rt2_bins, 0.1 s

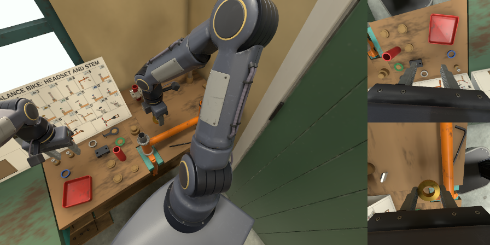R 355 -315 918, 1 -1 -100, -95 32 -1, 46. L 471 -1 961, 0 0 -100, 57 82 0, 52. Base. Camera 16 -57 1513, 34 -43 -84, -78 -62 0

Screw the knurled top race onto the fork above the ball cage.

0 125 139 138 128 127 157 171 128 128 128 128 128 128 135 128 128 128
